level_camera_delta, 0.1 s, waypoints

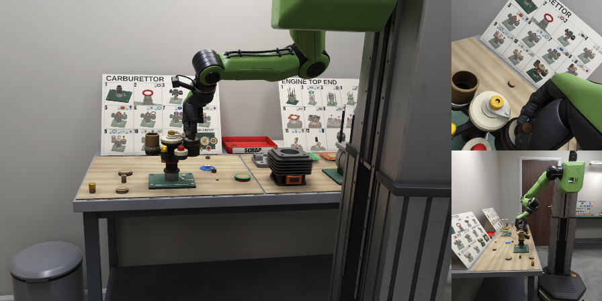R -87 272 1122, 0 100 1, -30 -1 95, 10, tips 16 33 123, 23 57 125, 6 58 125, -10 40 65. Base. Camera 414, 1 27 96, 100 -4 0

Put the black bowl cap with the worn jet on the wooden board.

R501496499501500500490t503528488i497484494m499483492r500500496 B500500500
